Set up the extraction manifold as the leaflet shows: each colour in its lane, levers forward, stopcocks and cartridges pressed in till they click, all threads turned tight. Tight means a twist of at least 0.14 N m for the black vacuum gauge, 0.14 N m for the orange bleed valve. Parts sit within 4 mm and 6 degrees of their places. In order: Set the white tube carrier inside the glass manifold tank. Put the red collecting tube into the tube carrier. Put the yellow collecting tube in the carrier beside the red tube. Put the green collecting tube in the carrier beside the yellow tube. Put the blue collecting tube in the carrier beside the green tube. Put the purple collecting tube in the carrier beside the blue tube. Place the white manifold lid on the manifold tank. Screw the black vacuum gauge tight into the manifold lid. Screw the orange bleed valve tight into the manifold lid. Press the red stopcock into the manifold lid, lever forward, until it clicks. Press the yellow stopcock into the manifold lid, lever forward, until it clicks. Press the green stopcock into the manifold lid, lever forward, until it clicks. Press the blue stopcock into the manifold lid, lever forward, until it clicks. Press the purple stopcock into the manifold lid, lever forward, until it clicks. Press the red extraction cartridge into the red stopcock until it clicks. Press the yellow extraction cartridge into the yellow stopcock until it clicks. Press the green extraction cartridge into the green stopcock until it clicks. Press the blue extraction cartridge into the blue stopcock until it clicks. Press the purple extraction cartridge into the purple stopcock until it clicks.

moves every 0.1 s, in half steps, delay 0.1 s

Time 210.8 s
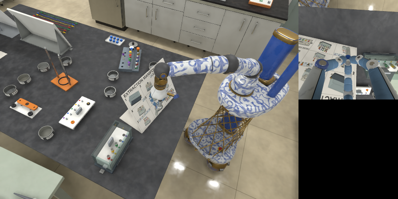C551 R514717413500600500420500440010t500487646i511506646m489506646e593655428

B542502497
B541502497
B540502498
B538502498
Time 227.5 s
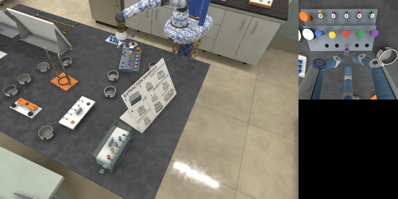C551 R456746577500600499445499417021t500481647i516509647m484509647e528659606

hold
hold
hold
hold
R500516500
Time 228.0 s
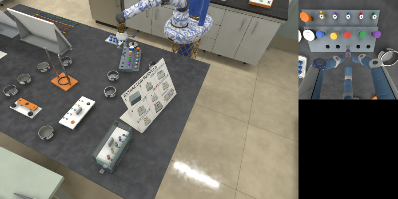C551 R456746577500600500445500417021t500481647i516509647m484509647e528659606

R500534500
R500540500
R500534500
R500524500
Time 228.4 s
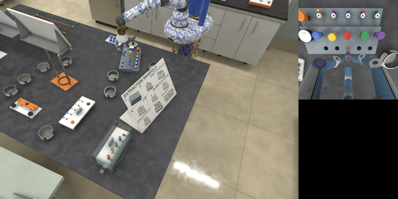C551 R456753577500600500445500417021t500481647i516509647m484509647e527662605

R500518502
R500510502
hold
hold
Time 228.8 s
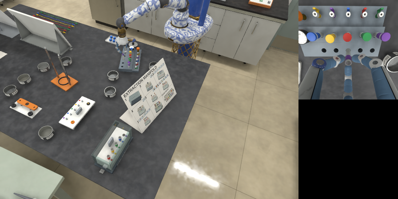C551 R456756577500600500445500417021t500481647i516509647m484509647e527663605

Rt500505500i496497500m504498500
hold
Rt500506500i495497500m505498500
Rt500505500i495498500m505497500
Rt500503498i496498498m503498498
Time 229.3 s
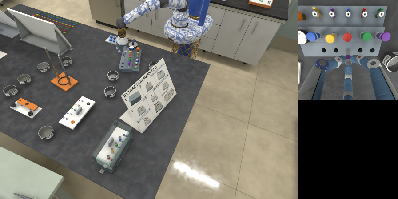C551 R456756577500600500445500417013t500486647i513507647m487508647e527663605

Rt500507496i490494494m509494494
Rt500511493i484491490m515491490
Rt500513493i484490489m516491490
hold
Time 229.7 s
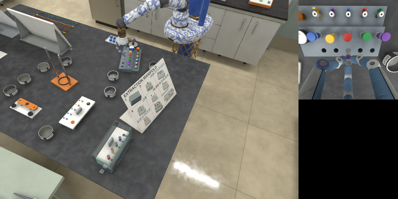C551 R456756577500600500445500417010t500488646i512507647m488506646e527663605

hold
R500486500i484491490
R500472500
R500456500
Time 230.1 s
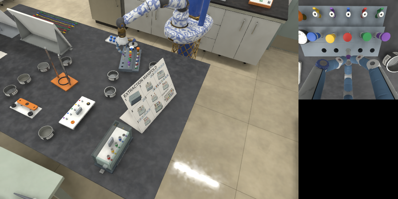C551 R456754577500600500445500417010t500488646i512507646m488506646e527661605

R500440500
R500418500e512472510
R500402502e513470512
R500396498502496500500
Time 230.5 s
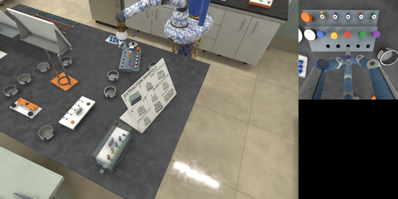C551 R455739577500600499445499417010t500488646i511507646m488506646e530655607

R495398497502492500500
R493416497500488500500
R493442497500488498500
R495470497
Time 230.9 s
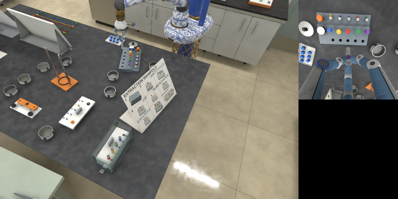C551 R455720576500600500450499413010t500488646i511507646m488506646e528652611

R498490498500496500500
hold
R500500500500500500500
Rt500511494i485490490m516493491
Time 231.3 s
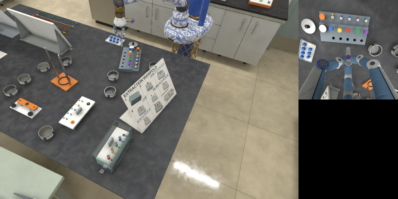C551 R454717576500600500453500412010t500488646i511507646m488506646e528652611

hold
hold
B498502500
B495506499
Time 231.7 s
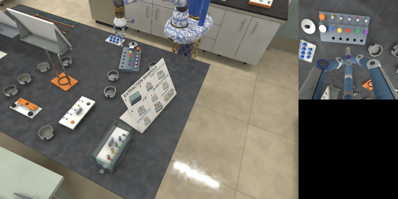C551 R454718576500600500452500412010t500488646i512506646m489507646e528652611

B492510499
B488514499
Ri483491490m514492491 B484519498
B481523497
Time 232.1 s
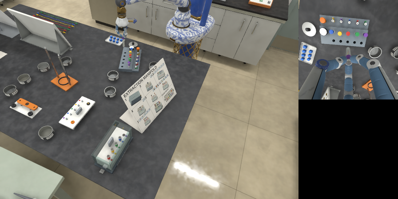C551 R460718576500600500452500412010t500488646i513506646m490507646e536652612

B479526497
B476529497
B473532497
B471534497
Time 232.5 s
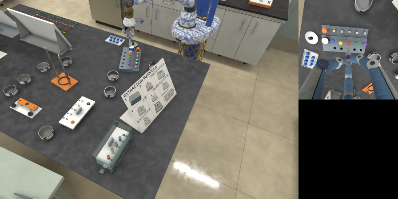C551 R474718577500600500451500413010t500488646i512506646m490507646e551652612

B470536496
B469538496
Ri483492490m513492492 B468539496
B468539496
